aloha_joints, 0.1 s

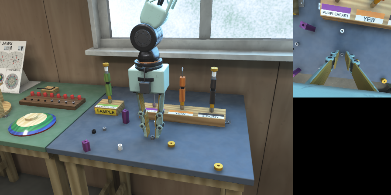R joints 2 47 107 0 27 89, 779 -28 38, -1 0 -100, -100 1 1, 29. Torso joints 156. Base. Camera 562 721 515, 27 -87 -41, -96 -28 -5
[0.037, 0.814, 1.866, -0.001, 0.470, 1.548, 0.16, 0.156, 0.000, 0.000, 0.000]

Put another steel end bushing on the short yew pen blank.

[0.039, 0.822, 1.877, 0.010, 0.439, 1.536, 0.06, 0.156, 0.000, 0.000, 0.000]
